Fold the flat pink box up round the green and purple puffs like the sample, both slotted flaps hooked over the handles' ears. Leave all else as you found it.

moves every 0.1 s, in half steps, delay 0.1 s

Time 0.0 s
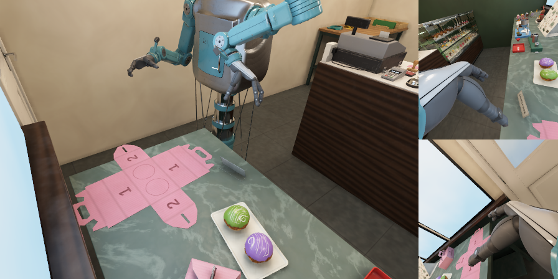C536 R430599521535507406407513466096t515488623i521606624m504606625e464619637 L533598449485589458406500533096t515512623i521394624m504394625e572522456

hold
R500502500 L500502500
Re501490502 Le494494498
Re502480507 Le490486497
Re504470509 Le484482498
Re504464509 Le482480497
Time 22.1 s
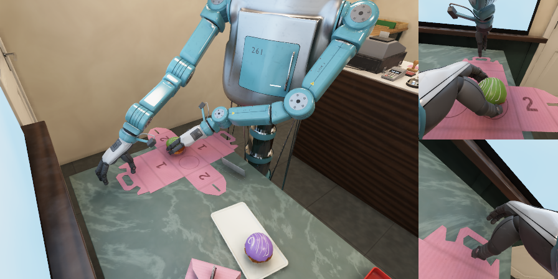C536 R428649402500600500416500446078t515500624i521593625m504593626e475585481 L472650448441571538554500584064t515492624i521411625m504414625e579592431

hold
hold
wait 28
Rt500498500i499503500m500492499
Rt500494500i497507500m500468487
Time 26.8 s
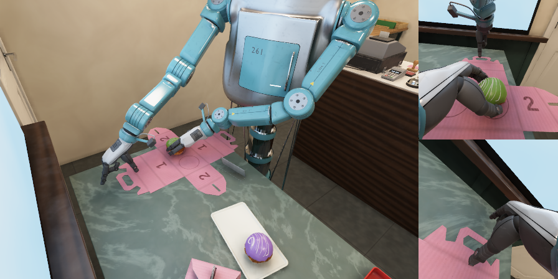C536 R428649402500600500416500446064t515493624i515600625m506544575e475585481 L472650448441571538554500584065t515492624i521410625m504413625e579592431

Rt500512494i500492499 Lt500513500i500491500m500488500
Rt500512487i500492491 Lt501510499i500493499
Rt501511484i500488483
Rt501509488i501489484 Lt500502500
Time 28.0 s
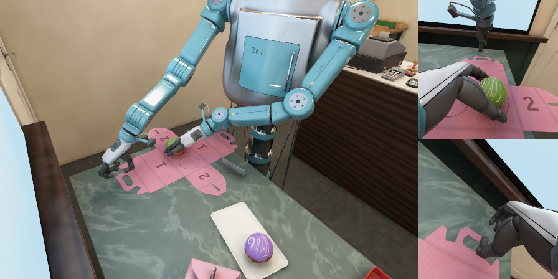C536 R428649402500600500416500446019t517523606i517570608m506544574e475585481 L472650448441571538554500584092t515507625i521400625m504400626e579592431

Rt500499500i500499499
Rt499500500i500497499m500500498 L504494499
Ri500499500m500500501 L515480492
Rt500502500i500498500m500500499 L526464482e528494452
R500500500i500501500m500500501 L539448473e539490436
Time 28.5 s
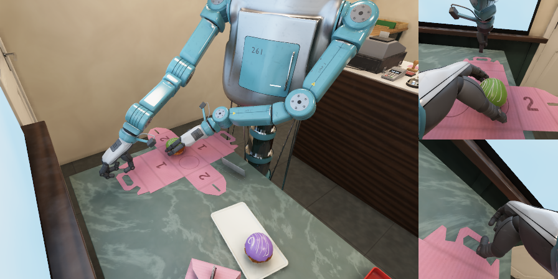C536 R428649402500600500416500446018t516523606i517568607m506544574e475585481 L475646446440571538554500584092t515507625i521400625m504400626e582591426

Rm500500501 L550440464500498500500m500499500e551488431
L562442449500492500500e562490434
Ri500501500 L568454434500484500500e570492445
L569476424502478501500e572498460
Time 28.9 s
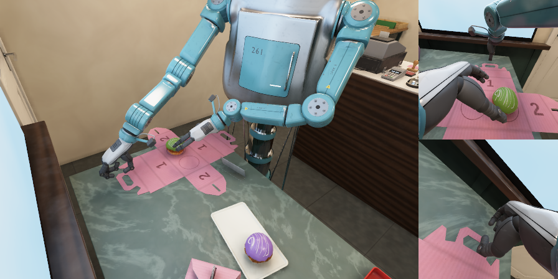C536 R428649402500600500416500446017t517525606i517569607m506544574e475585481 L485636438439571535550501586092t515507625i521400625m504400626e595589413

L569492418502474501500t500501500e570502472
L570498414500470500500e569502478
L568500413500470500500e565500483
L568500415500470500500e562496486
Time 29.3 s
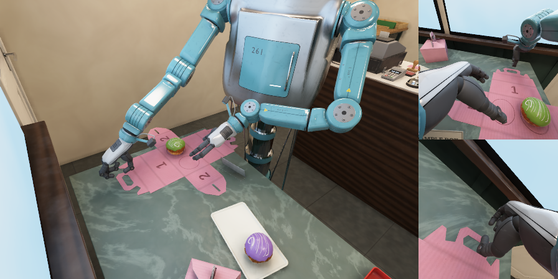C536 R428649402500600500416500446017t517525606i517570607m506544574e475585481 L500633420433571523532500595093t515508624i521400625m504400626e609589408

L568500415500470500500i500499501m500499500e560494488
L568500415500470500500e557492489
L568502415500470500500e555490490
L568500413498470499500e550488491
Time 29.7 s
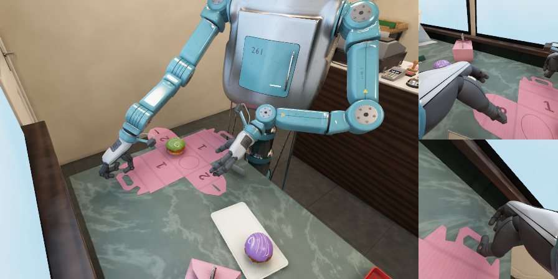C536 R428649402500600500416500446017t517525606i517570607m506544574e475585481 L514633401430571508511500599094t515508624i521398625m504399626e622588405

L568500415500470500500e548488491
L568500415500470500500e544486492
L568500415500470500500e540484492
L566498413498470499500e537484494
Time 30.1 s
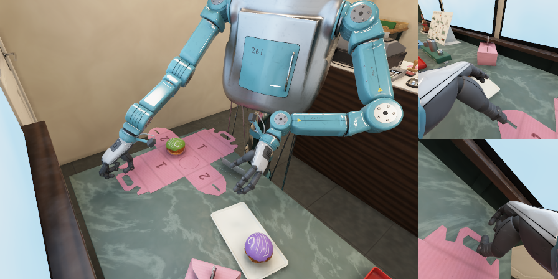C536 R428649402500600500416500446017t517525606i517570607m506544574e475585481 L529633383430571493489500599094t515508624i521399626m504399626e631585403

L568500415500470500500t500501500m500499500e533484495
L568500415500470500500e529484494
L563500418500472500500e524484494
L557500425500474500500e518488495
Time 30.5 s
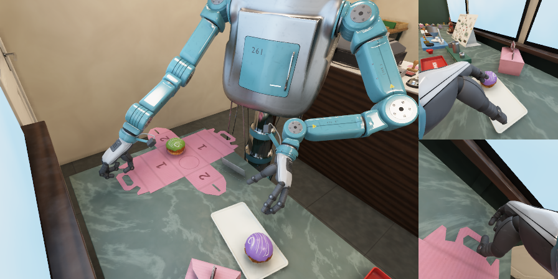C536 R428649402500600500416500446017t517525606i517570607m506544574e475585481 L543633364433571478468500595095t515508624i521399626m504398626e638581402

L549500437500478500500e514490496
L538500453498484499500e507492496
L526498468498488499500
L511498484
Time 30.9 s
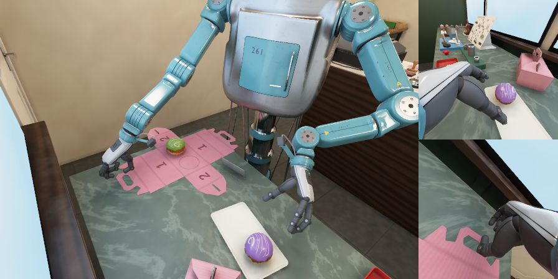C536 R428649402500600500416500446017t517525606i517570607m506544574e475585481 L553633351437570468455500589095t515508624i521399626m504398626e640579401

L501500496
hold
hold
hold
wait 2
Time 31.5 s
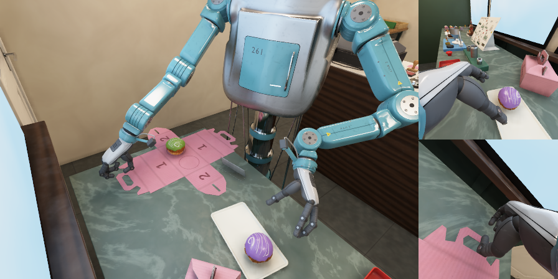C536 R428649402500600500416500446017t517525606i517570607m506544574e475585481 L554633350437570467453500588095t515508624i521399626m504398626e640579401

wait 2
L490510491
L481520480
L471530471
L464538465
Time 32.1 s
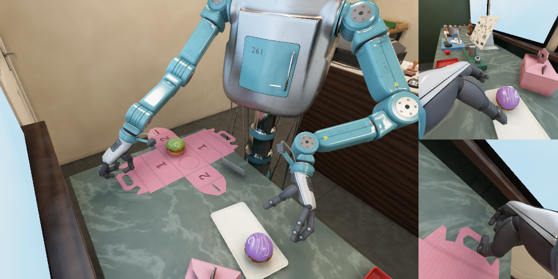C536 R428649402500600500416500446017t517525606i517570607m506544574e475585481 L550637347437570467453500588095t515508624i521399626m504398626e635581401

L462542466
L462542473
L464540480
L468538483
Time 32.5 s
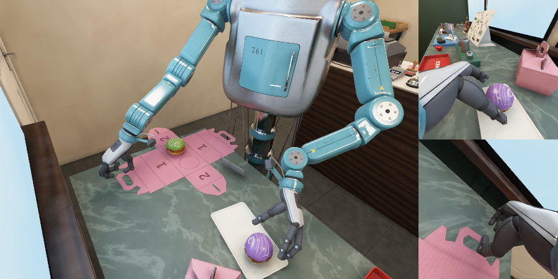C536 R428649402500600500416500446017t517525606i517570607m506544574e475585481 L542646340437570467453500589095t515508624i521399626m504398626e622585403

L473530486e454504502
L482522491
L491510495
L496504499
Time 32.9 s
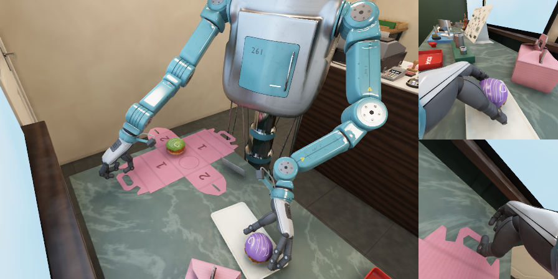C536 R428649402500600500416500446017t517525606i517570607m506544574e475585482 L538651338437570467453500588095t515508624i521399626m504398626e615586403

hold
Lt500497500i500501500m500502500
Lt500492500i500507500m500508500
Lt500488501i500511500m500511500
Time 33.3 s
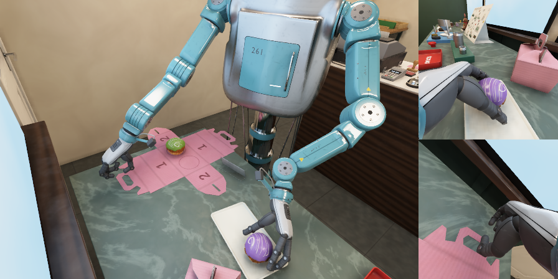C536 R428649402500600500416500446017t517525606i517570607m506544574e475585482 L537651338437570467453500588090t515506625i521401626m504401626e615586403

Lt500491500i500510500m500511500
Lt500493499i500503500m500505500
Lt500500499i500503500m500505500
Lt500498500m500503500
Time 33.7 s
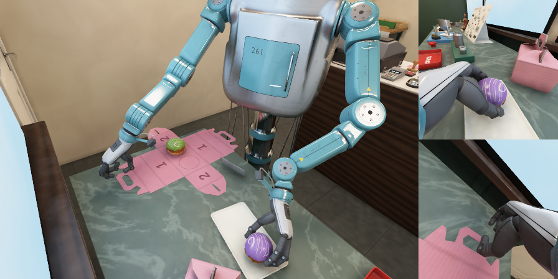C536 R428649402500600500416500446017t517525606i517570607m506544574e475585482 L538651338437570467453500588070t515495625i521410626m504411626e615586403

Lt500498500
Lt500499500i500498500
Lt500497500i500501500
Lt500497500m500501500
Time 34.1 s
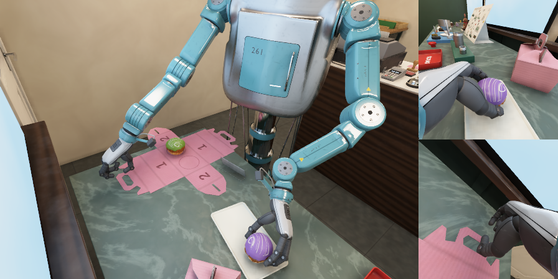C536 R428649402500600500416500446017t517525606i517570607m506544574e475585482 L538651338437570467453500588068t515494625i521410626m504413626e615586403

hold
Lt500497500m500502500
Li500502500
Lt500497500
Li500502500m500502500
Lt500497500i500502500
hold
hold
hold
Lt500499500
Li500501500
hold
hold
hold
Lt501500500
hold
hold
Lt500499500
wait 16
L500484500
